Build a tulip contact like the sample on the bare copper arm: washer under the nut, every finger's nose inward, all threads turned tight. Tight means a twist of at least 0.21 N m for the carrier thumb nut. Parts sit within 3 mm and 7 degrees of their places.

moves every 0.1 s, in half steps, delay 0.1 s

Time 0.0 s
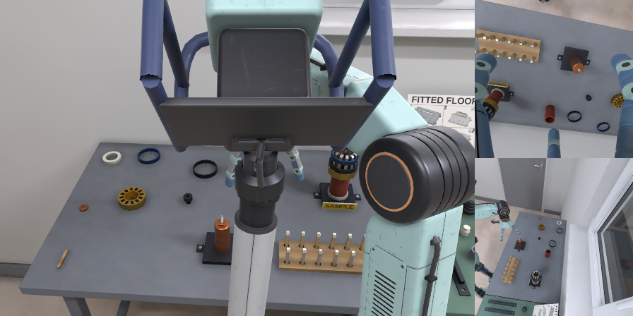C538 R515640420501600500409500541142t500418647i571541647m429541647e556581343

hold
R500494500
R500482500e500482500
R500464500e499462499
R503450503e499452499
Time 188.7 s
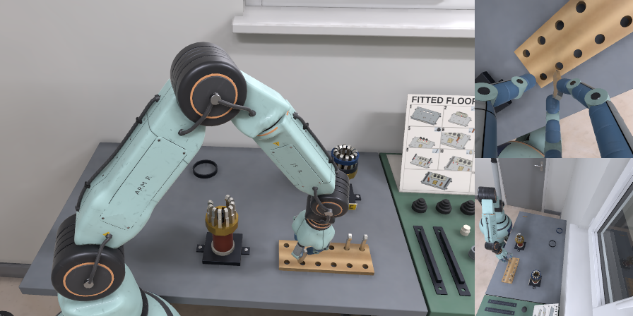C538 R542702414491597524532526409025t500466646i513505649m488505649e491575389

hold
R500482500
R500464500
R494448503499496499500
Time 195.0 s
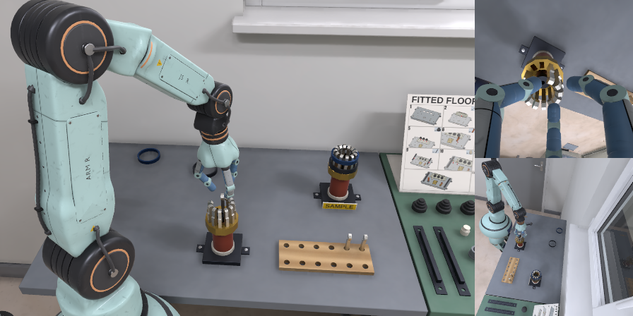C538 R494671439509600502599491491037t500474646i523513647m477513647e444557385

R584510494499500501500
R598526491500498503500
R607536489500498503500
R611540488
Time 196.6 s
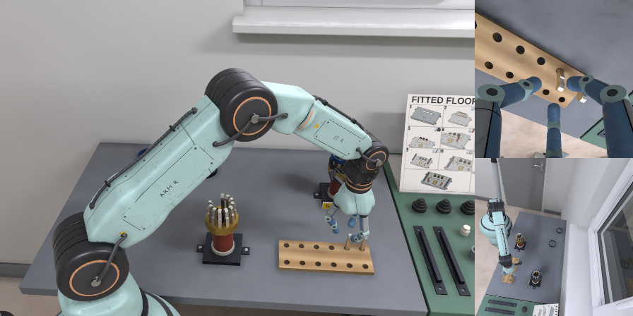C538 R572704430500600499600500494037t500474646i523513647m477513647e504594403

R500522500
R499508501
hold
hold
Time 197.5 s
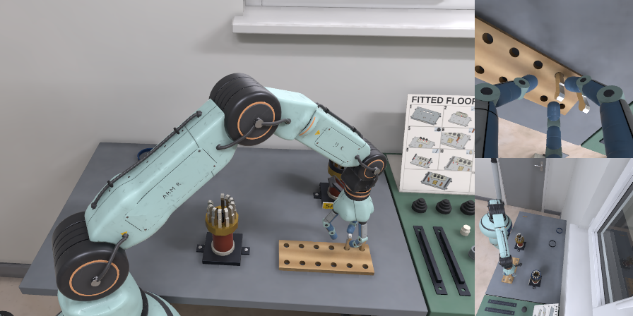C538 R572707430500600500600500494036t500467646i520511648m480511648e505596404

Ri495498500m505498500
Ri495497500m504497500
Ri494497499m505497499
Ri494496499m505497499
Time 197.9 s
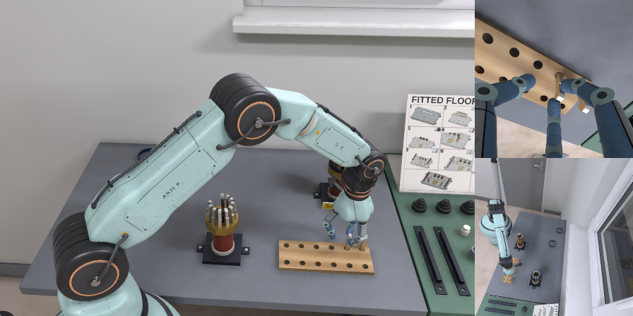C538 R572707430500600500600500494029t500466646i514508649m485508648e505596404

Ri493496498m506497499
Ri493497498m505498500
Ri492497497m506499499
Rm508499498
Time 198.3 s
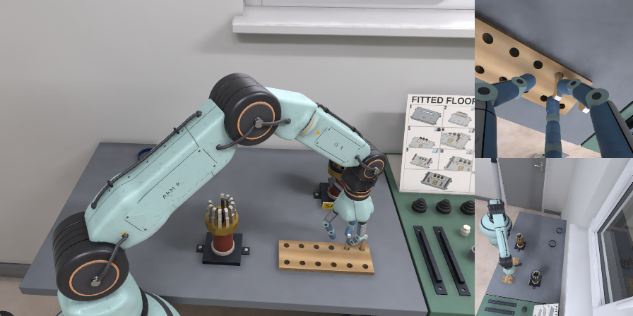C538 R572707430500600500600500494025t500466646i512505649m486506649e505596404

R500498500m509499498
R500484500i493499498
R500468500
R493450501
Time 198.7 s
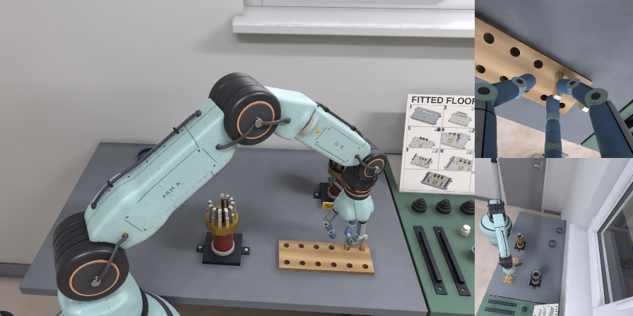C538 R572705430500600500600500494025t500466646i513505649m487506650e504594403

R483440502501498501500
R463442504501494501500
R443446506500492500500
R422448509499490501500
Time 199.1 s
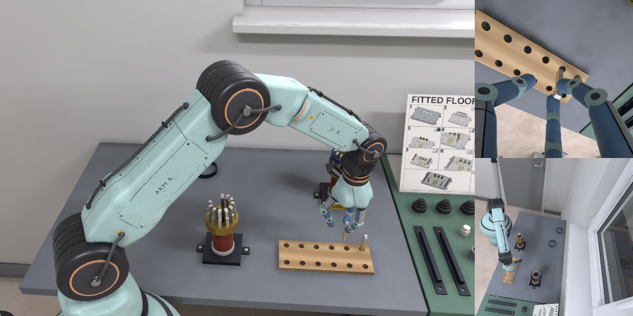C538 R567693431500600500600500496025t500466646i513505649m488506650e496584402

R406448513499486501500
R398450513500484503500
R393448511500482503500
R393448511500482503500
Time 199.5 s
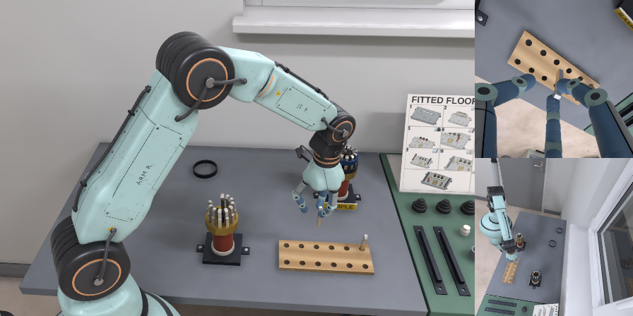C538 R546682433500600500600500507025t500466646i513505649m488506650e479571399

R392446512500480503500
R393448514500480503500
R395448513500480503500
R395448513500480503500
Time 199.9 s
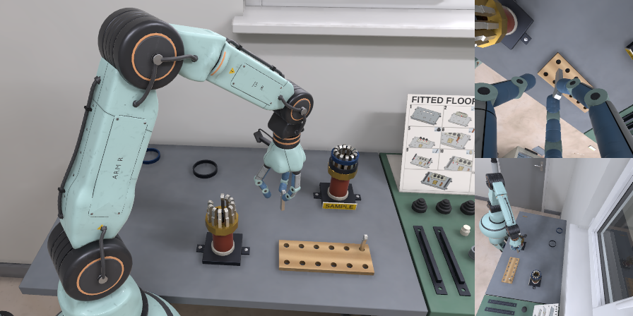C538 R523671436500600500598500521025t500466646i513505649m488506650e460561393

R393448514500480503500
R398450513500482503500
R405454512501484504500
R419466509501488504500
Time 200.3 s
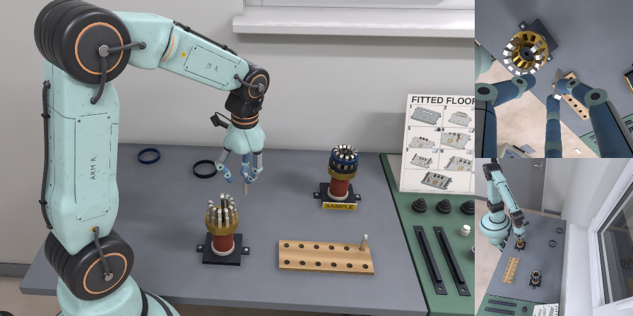C538 R501660439499600500594501535025t500466646i513505649m488506650e445557384

R433484507500490503500
R455514504500492503500
R476540500501494501500
R490562498500496500500
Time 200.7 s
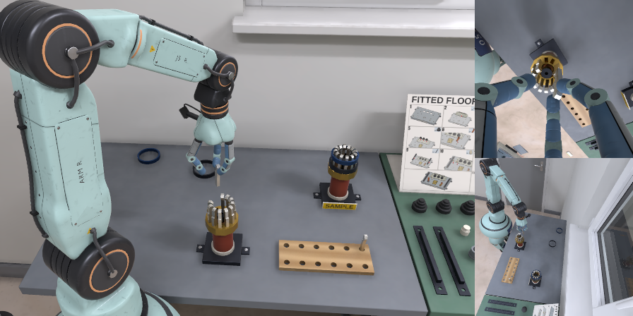C538 R488659440498600500591502541025t500466646i513505649m488506650e441556381

R499570496499496501500
R502560496
R501540499
R500520500
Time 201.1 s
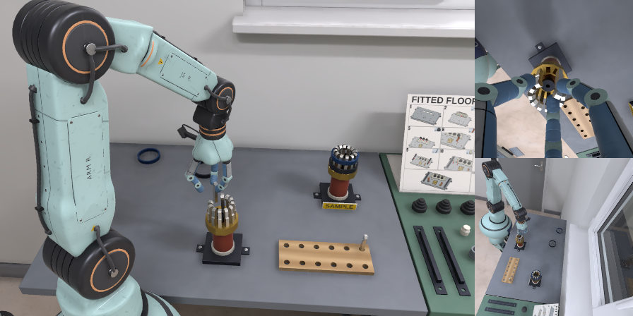C538 R487673439497600500590503543025t500466646i513505649m488506650e445557387

hold
hold
hold
R502500496500502500500
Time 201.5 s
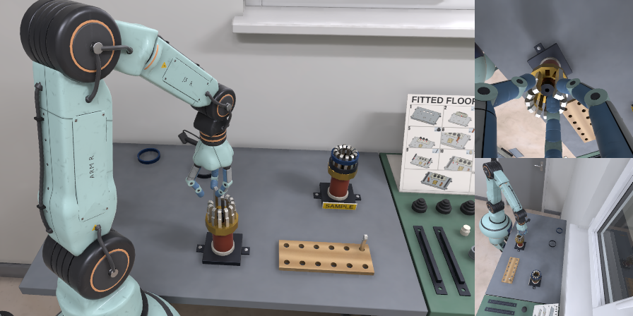C538 R487674439497600500590503543025t500466646i513505649m488506650e446557387

R505500493497506500500
R505502490494508500500
R503502492494506500500
R503504494497504500500
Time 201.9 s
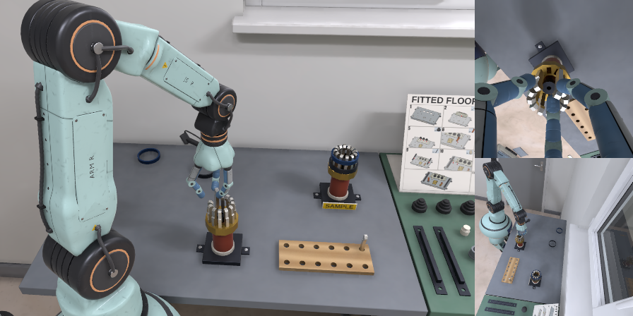C538 R488674438497600498592504540025t500466646i513505649m488506650e446557387

R501504499
R500506500
R500506500
R500508500
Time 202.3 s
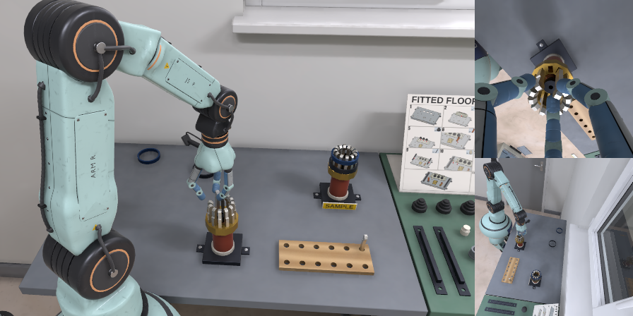C538 R488676437497600497592504538025t500466646i513505649m488506650e447558388

R500508500
R500510500
R500512500
R500512500
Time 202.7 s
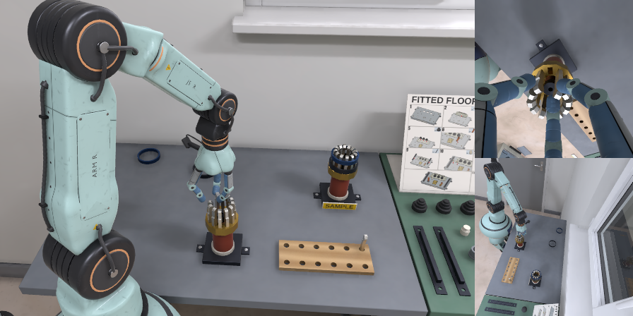C538 R488678437497600497592504538025t500466646i513505649m488506650e448558389

R500510500
hold
hold
hold
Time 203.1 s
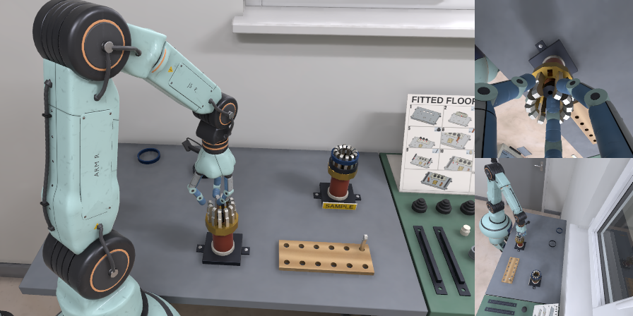C538 R488679437497600497592504539025t500466646i513505649m487506650e448558390

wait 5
Ri495499498m505499498
Ri499500500m501500500
Rt500498500i502501500m498501500
R500498500t500496500i503502500m497502500
R501484501i504503499m496503499
R506470500t500501500
R514460498t500505500i509507498m491506498
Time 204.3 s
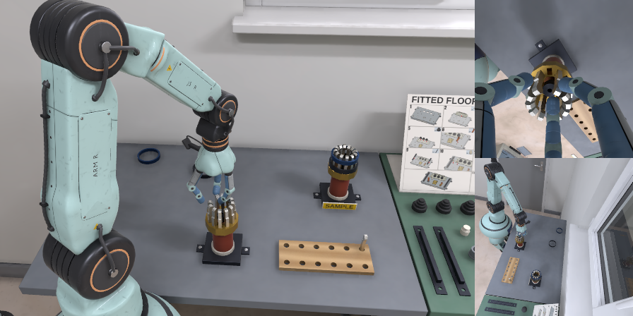C538 R489676438497600497592504539033t500463646i517507649m484508649e447558388

R527456497500502500500t500508500m492506498
R551472496499506499500t500508500i505505499m494504498
R571494494499508499500t500506500m498502499
R589514494500510500500i500501499m500500499
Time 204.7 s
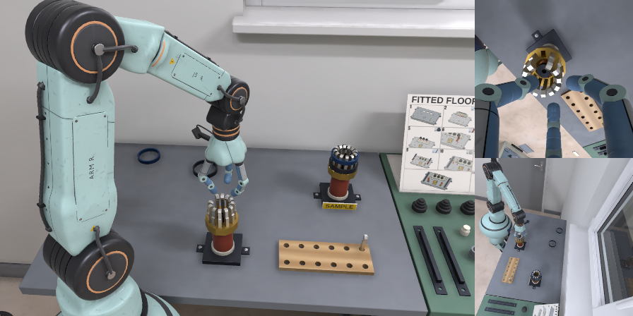C538 R499670436498600497594503535038t500472646i523513647m477513647e449558388

R602528493501512499500i499500499
R611534490500516497500
R614536491500518497500
R615536492500518497500
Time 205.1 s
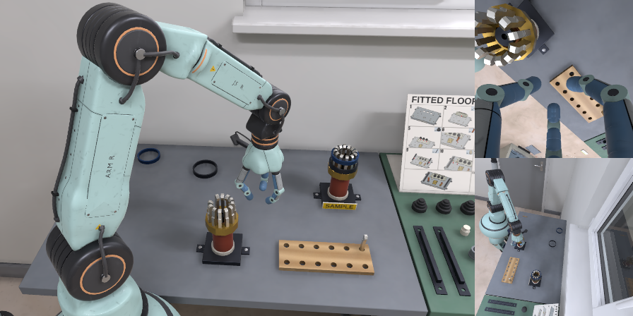C538 R522676434497600497597503524037t500474646i523513646m477513646e465564396

R615536492502518496500
R614536491502520496500
R614536491502520496500
R615536492502518496500
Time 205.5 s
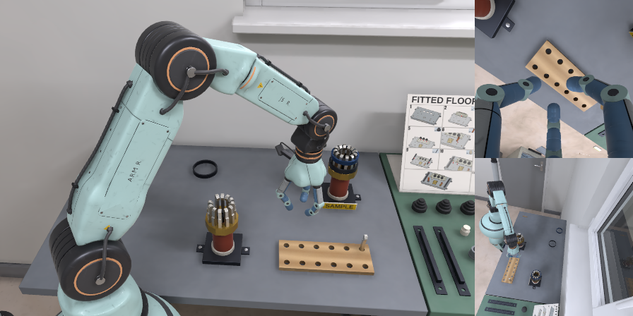C538 R544683433498600498599502512037t500474646i523513646m477513646e478571400

R615536492502518496500
R611536493500516497500
R605536493501514499500
R591542492503512497500
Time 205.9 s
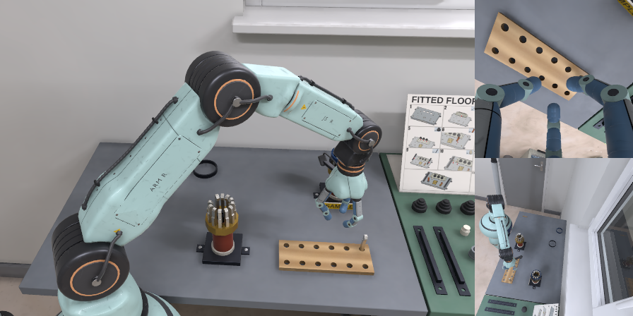C538 R571692430498600499600502498037t500474646i523513646m477513646e500589402

R571550494502508496500
R545556499500506497500
R525558501
R511546500
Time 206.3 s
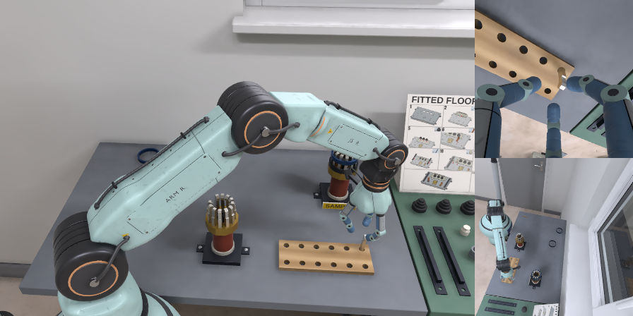C538 R582703430499600500600501494037t500474646i523513646m477513646e510601403

R503532500
R500516500
hold
hold
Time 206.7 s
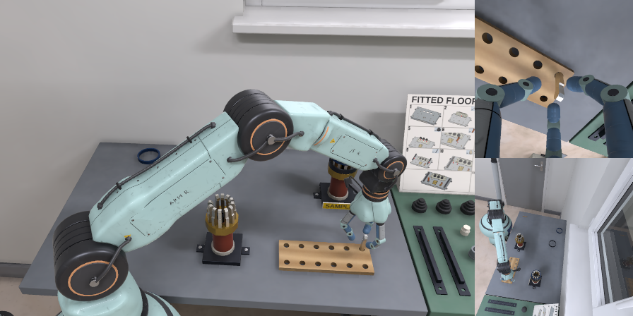C538 R582708429500600500600500494037t500474646i523513646m477513646e511603403

hold
Rt500492500i496497501m504498501
hold
Ri496497501m504498501
Ri496498501m504498501
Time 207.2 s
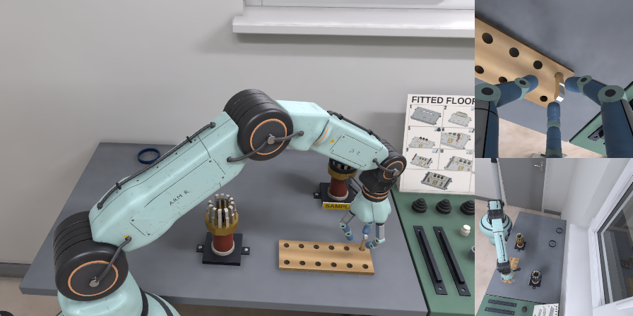C538 R582708429500600500600500494037t500467646i520511647m480511647e511603403

Ri495498500m504498500
Ri495498500m504498500
Ri496498500m504497500
Ri495497500m504497500
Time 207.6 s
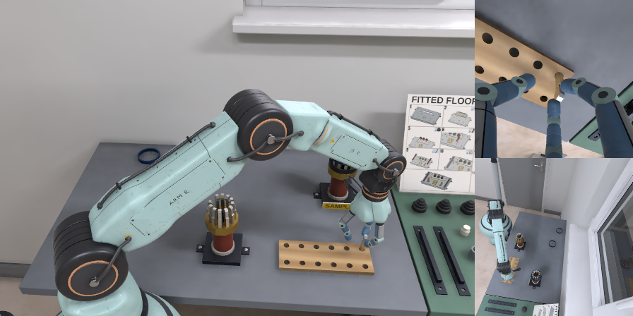C538 R582708429500600500600500494031t500466646i515509648m484509648e511603403

Ri495497499m505497499
Ri494497499m506497499
Ri494497499m506499500
Ri493498499m507500500
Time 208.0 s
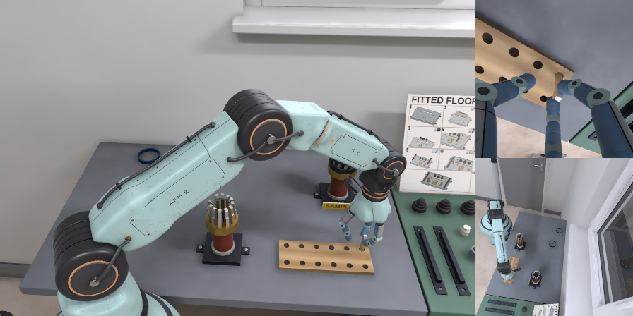C538 R582707429500600500600500494026t500466646i512506649m486506649e511603403

R500498500i491498497m509500498
R500484500
R499468501i491498496
R490448501
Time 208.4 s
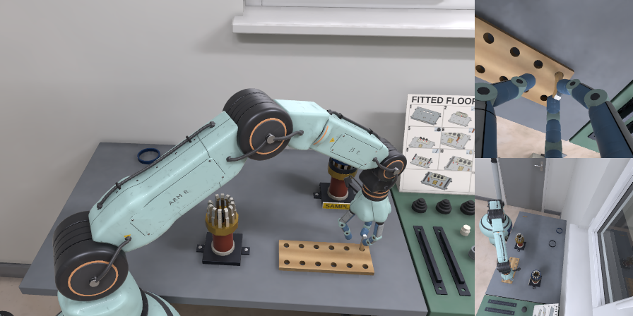C538 R582705430500600500600500494025t500466646i512506649m487507650e510601403

R480438502500496500500
R459438503500492500500
R439444505500488500500
R416448506499482501500
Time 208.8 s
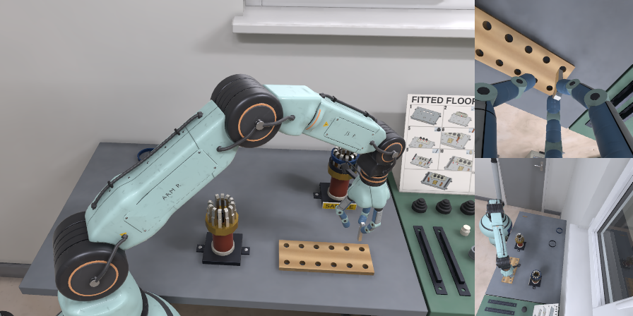C538 R578694430500600500600500497025t500466646i512505649m487507650e504593402

R401448507499476501500
R389446507500472503500
R388446508500470503500
R389446507500466503500
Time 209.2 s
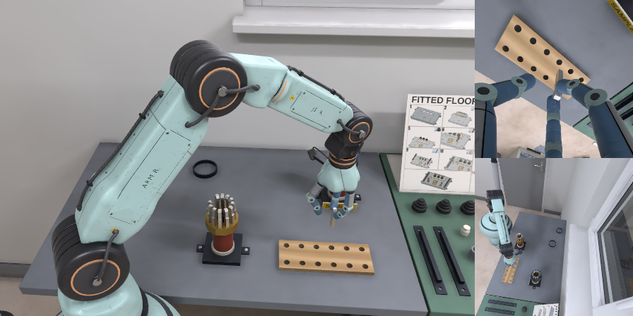C538 R557683431500600500599500513025t500466646i512505649m487507650e488577400

R389446507500464503500
R388444508500464503500
R388444508500464503500
R389444510500462503500
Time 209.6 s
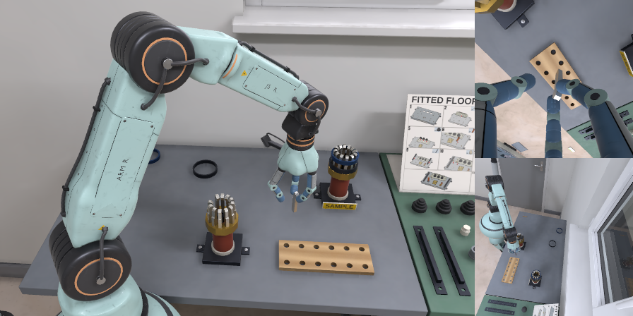C538 R533671433500600500592500538025t500466646i512505649m487507650e468565395

R391446508498462504500
R389446507498464504500
R391446508500466503500
R398450507500470503500
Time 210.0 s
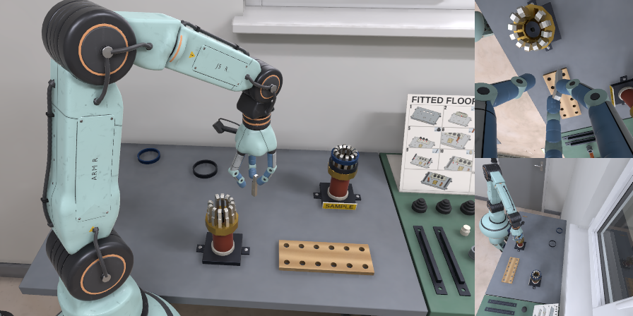C538 R509659435499600499579501562025t500466646i512505649m487507650e449557386

R406458507500474503500
R423478505500478503500
R442502505500482503500
R466536504500486503500
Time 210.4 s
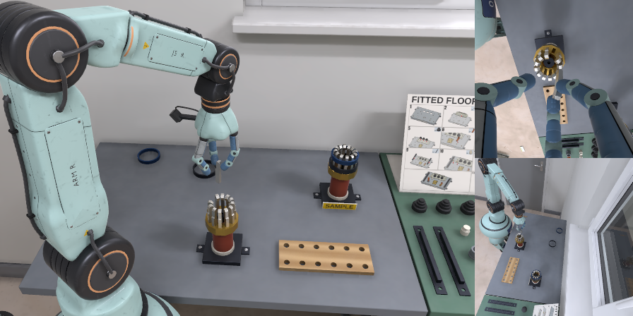C538 R489651436499600499565501576025t500466646i512505649m487507650e437555376

R484566501500488503500
R496584498500492500500
R503584497500494500500
R503566497
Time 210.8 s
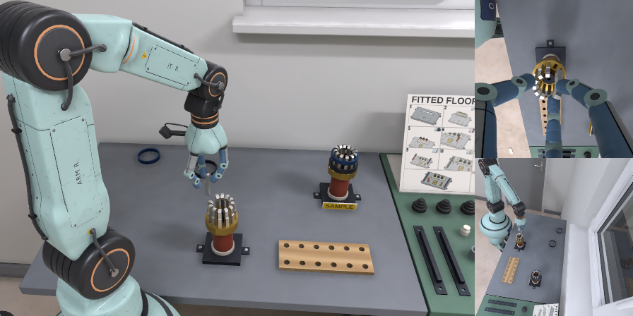C538 R484666436498600499557502582025t500466646i512505649m487507650e441556381

R501542499
R501522499
hold
hold
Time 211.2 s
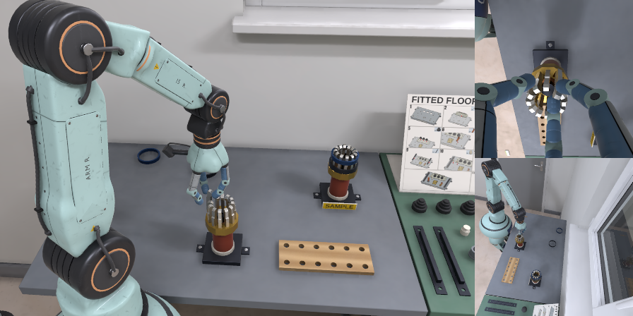C538 R485674436498600499556503583025t500466646i512505649m487507650e443557384

hold
R501500499500504500500
R506502497497508500500
R509502498494512500500
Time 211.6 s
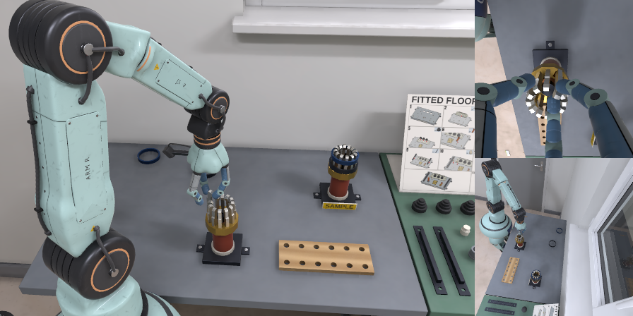C538 R485674436498600498558503581025t500466646i512505649m487507650e444557385

R509504498496514498500
R506504497
R500504497
R499506499
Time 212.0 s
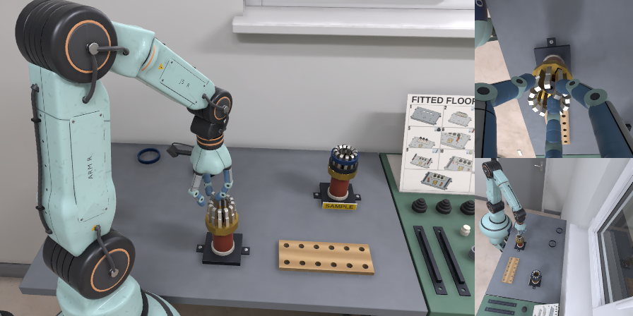C538 R486675435498600496564504577025t500466646i512505649m487507650e445557386

R500506500
R500498500
hold
hold
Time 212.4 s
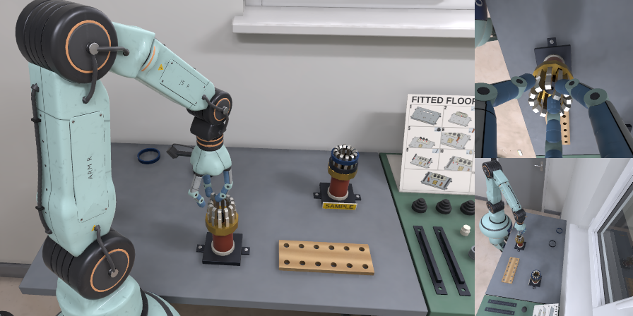C538 R486675435498600496564504577025t500466646i512504648m487507650e445557386

hold
hold
hold
R500498500499500501500
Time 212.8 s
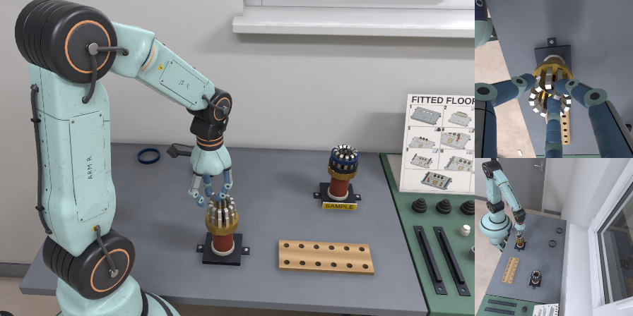C538 R486675435498600496564504577025t500466646i512504648m487507650e445557386

R500494500
hold
hold
hold
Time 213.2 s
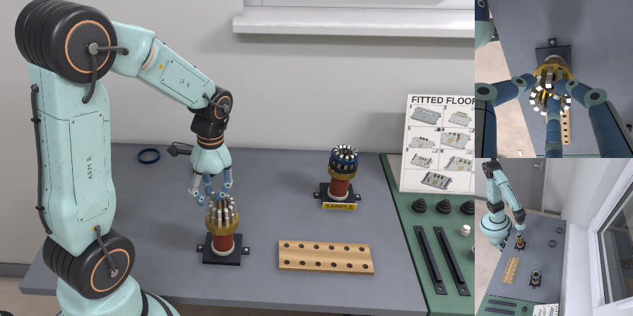C538 R486674435498600496564505577025t500466646i512504648m487507650e445557386

hold
hold
R499500501499504499500
R498500504499510496500
R498500504499510496500
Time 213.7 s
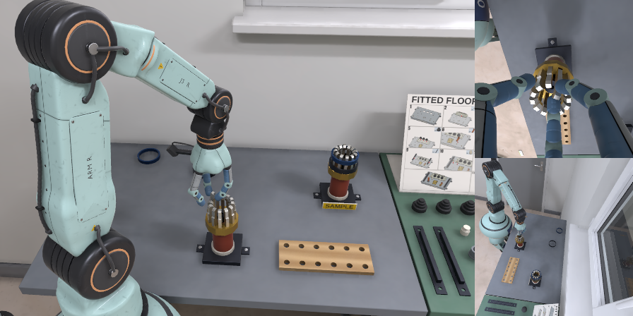C538 R486674435498600495565505576025t500466646i512504648m487507650e444557386

R499502501
R499504499
R500506500
R500508500
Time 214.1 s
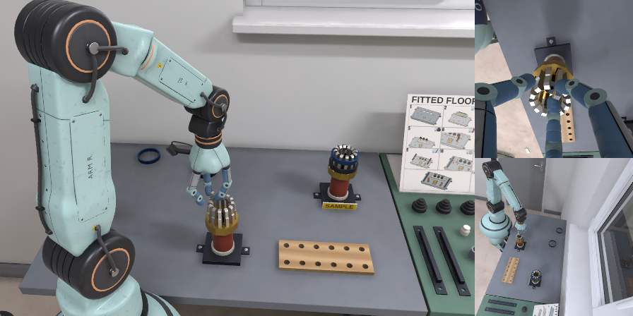C538 R486675435500600495568504573025t500466646i512504648m487507650e445557386

R500510500
R500510500
R500510500
R500510500
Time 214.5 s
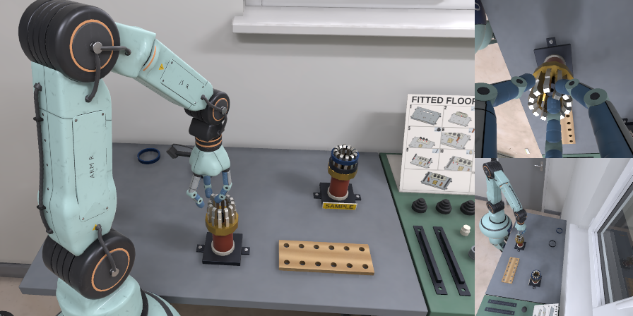C538 R486677435500600495568504573025t500466646i512504648m487507650e446557387

R500510500
R500508500
R500504500
hold
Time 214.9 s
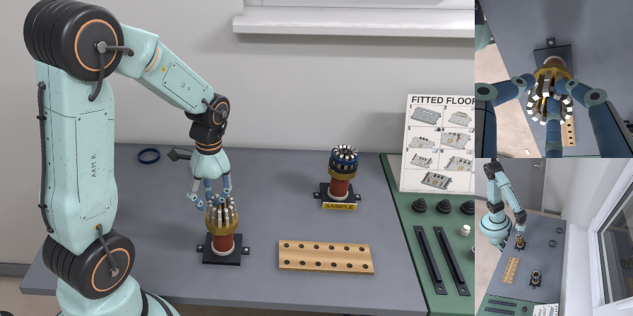C538 R486679435500600495568504573025t500466646i512504648m487507650e446558388

hold
Ri496500498m504499498
Ri499500500m501500500
Rt500498500i502501500m498501500
R500498500t500495500i504502500m497502500
R500490500t500498500
R500482500t500503500i503502500m497502499
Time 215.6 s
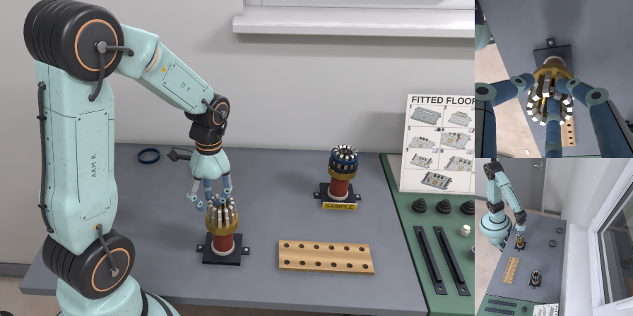C538 R486679435500600495568504573031t500463646i514505648m484509650e446557388

R500474500t500507500i510508499m491506498
R500472500t500509500i508507498m492505497
R500474500t500508500m495503498
R500480500i502502499
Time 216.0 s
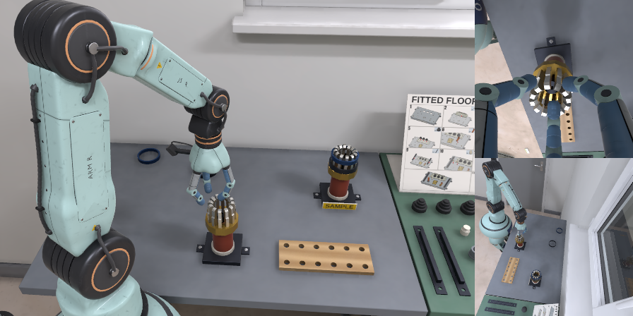C538 R486673435500600495568504573038t500471646i522511647m477513648e444557385

R500490500i500501500m500500499
hold
hold
R498500513t500488500i510506500m490506500
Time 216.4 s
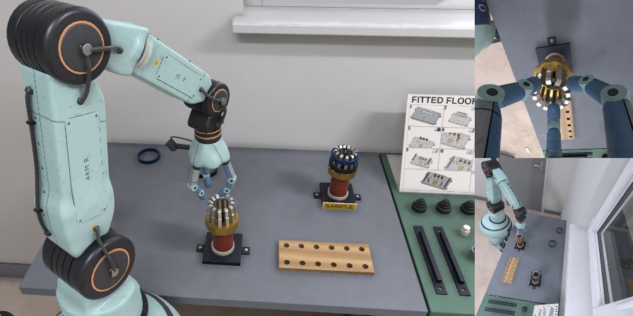C538 R486671435500600495568504573036t500474646i523513647m477513646e443556384

R496502528t500476500i521512500m480512500
R494508549t500471500i526515500m475515500
R490514569
R486520589
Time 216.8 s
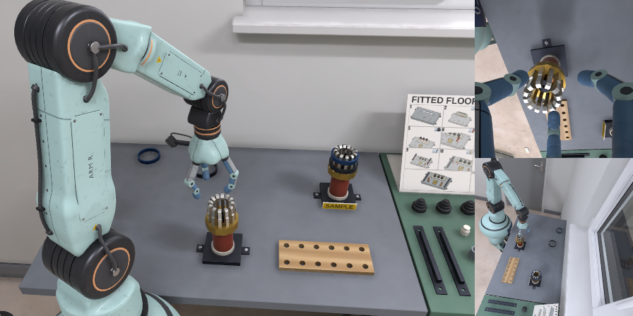C538 R485672443500600494568504573086t500448647i544525647m456526647e446558391

R486524600
R484524607503500500500i501501500
R484524610m499500500
R484526610506500500500
